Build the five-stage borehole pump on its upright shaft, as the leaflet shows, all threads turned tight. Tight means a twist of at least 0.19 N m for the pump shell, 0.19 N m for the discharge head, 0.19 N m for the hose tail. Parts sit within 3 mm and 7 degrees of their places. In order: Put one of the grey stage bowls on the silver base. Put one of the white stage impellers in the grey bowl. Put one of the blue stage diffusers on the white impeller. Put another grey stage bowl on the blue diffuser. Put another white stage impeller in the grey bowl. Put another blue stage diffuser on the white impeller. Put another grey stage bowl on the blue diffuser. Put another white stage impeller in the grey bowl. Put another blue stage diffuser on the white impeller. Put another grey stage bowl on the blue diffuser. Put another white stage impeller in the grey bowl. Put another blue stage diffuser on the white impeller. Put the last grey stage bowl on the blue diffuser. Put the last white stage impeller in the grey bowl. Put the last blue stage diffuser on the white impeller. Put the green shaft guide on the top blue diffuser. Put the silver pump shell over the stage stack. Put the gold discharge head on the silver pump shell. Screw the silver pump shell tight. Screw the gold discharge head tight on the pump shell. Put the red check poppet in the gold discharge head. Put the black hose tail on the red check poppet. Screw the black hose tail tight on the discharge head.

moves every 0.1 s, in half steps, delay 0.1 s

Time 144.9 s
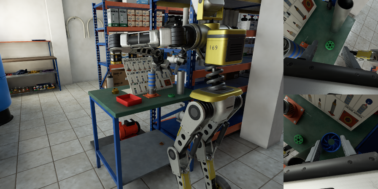C517 R565565620466594505514500599052e654514615 L548568573545574550574500433068e472512500

R416444439500488500500 L536602531504514495500
R412452437500486500500 L531594527503514498500
R413456434500486500500 L524572520503510501500e524532542
R412458432498488501500 L515548514502506499500e518518529
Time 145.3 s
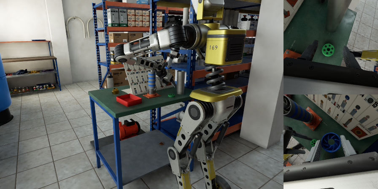C517 R547554607466594502504500600052e633511617 L556589578553571547567500425068e478523510

R413462434498488501500 L506522508
R415472437501488502500
R422488440501488502500 L500500500
R429502447500490500500
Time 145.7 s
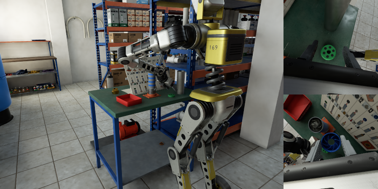C517 R529547593466594499495500600052e613508613 L557593580554571546565500424068e479524511

R445508460500492500500
R461508471499494503500
R480506485
hold
